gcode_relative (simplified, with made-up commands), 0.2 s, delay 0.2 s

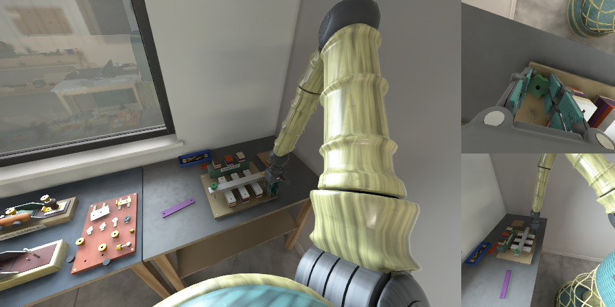R 491 -549 30, 0 0 -100, 20 98 0, 34. Base. Camera 122 -48 758, 65 -43 -63, -55 -83 0

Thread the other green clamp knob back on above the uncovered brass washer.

G91 G1 X4.8 Y-0.2 Z33.1 A0.0 B0.0 C6.6 S25.1
